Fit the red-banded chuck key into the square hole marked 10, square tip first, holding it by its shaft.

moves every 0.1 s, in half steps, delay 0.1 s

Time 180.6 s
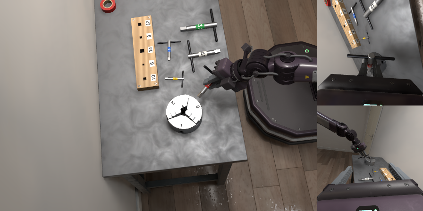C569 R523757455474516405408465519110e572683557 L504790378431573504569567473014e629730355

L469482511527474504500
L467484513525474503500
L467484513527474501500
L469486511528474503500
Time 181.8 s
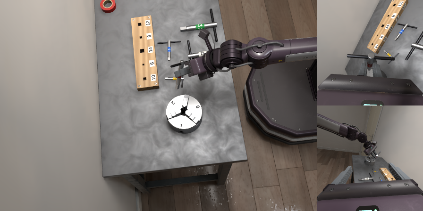C569 R523757456474515405408465519110e572683557 L480784385424565503555562556014e613736382

L466496508528472503500
L466498508527474501500
L466498508525474503500
L465500510527474504500e460492523
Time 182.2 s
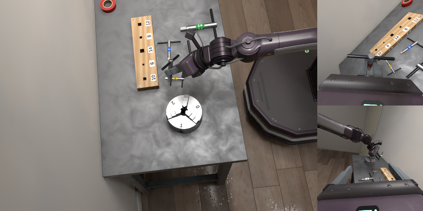C569 R523757456474515405408465519110e572683557 L473784387422563501542550576014e606735390

L465500510528474503500e459494504
L463502508527474501500e456492496
L465504507525474503500e455490500
L465506510527474504500e455488500
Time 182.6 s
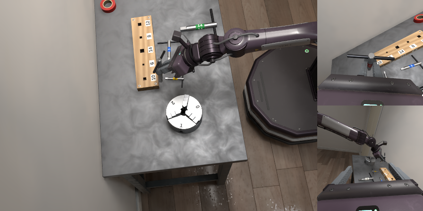C569 R523757455474516405408465519110e572683557 L463786389421561497521532592014e597733390

L463508511528474503500e451486496
L462508510528474503500e446482494
L463514508525474503500e442478496
L465520507525474503500e438472497
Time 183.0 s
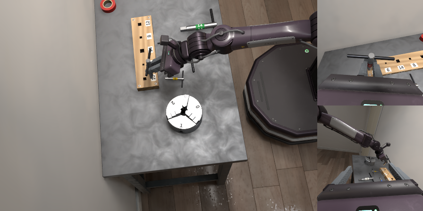C569 R523757456474515405408465519110e572683557 L454789392420560494501512599014e586730389

L469526506523478503500e439470504
L479528504520482503500
L493524504513490501500
L501514501
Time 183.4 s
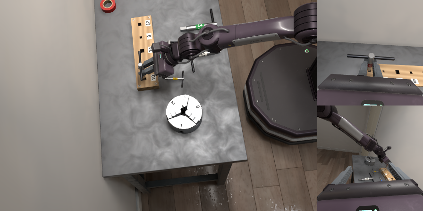C569 R523757456474515405408465519110e572683557 L449795393420560492490500600014e576724391

L504506499
L504500499500500500500
hold
hold
hold
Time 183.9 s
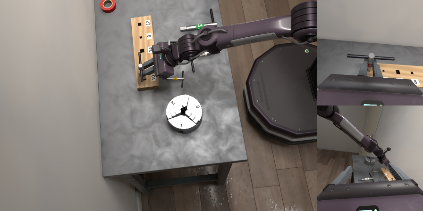C569 R523757456474515405408465519110e572683557 L450796393420560492490500600014e575724391

hold
L504494499
hold
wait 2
L503502497
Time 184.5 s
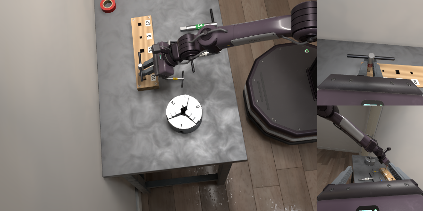C569 R523757456474515405408465519110e572683557 L450796393420560492490500600014e575724391

L503506497501500499500
L503508497
L503508497
L504508499
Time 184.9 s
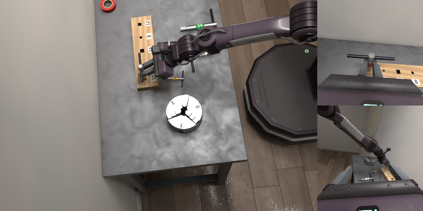C569 R523757456474515405408465519110e572683557 L450798393421560492490500600014e573723390

L504506499
L503508500
L504512499
L504512499
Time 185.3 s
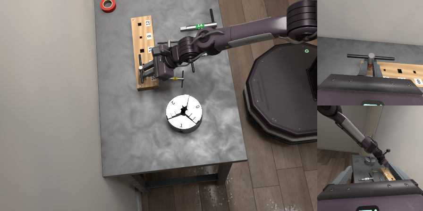C569 R523757456474515405408465519110e572683557 L450801393421560492490500600014e571721390

L504510499
hold
hold
hold
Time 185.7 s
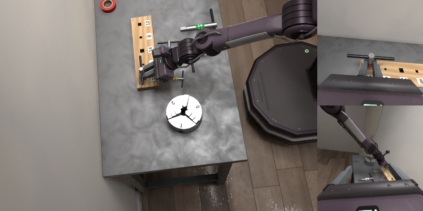C569 R523757456474515405408465519110e572683557 L449802393420560492490500599014e568719390

L504502499500500500536
hold
hold
hold
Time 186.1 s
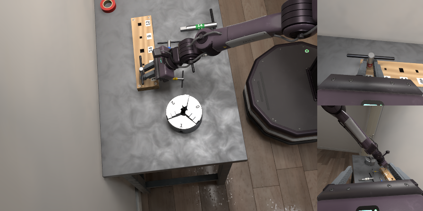C569 R523757456474515405408465519110e572683557 L449803393420560492490500600040e567718390

hold
hold
L508494497
L514488497
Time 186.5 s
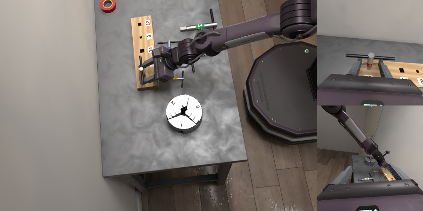C569 R523757456474515405408465519110e572683557 L449803393420560492490500599050e568718390

L523482497
L538472499e569546493
L549460502500500500500e582548489
L558452504e582540495
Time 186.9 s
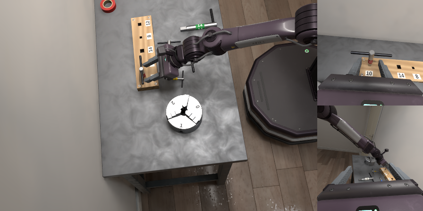C569 R523757456474515405408465519110e572683557 L457797393421560492490500600050e584729389

L558446504
L551444503
L541444502
L528454500
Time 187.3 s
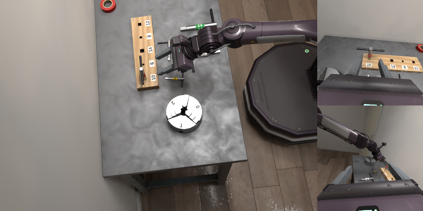C569 R523757456474515405408465519110e572683557 L468784395421560492490500600050e599734389

L517470497
L508486497
hold
L501498499
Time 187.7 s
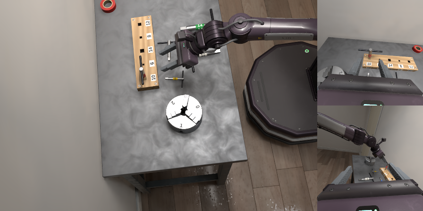C569 R523757455474515405408465519110e572683557 L470782395421560492490500599050e602735389

hold
hold
hold
hold
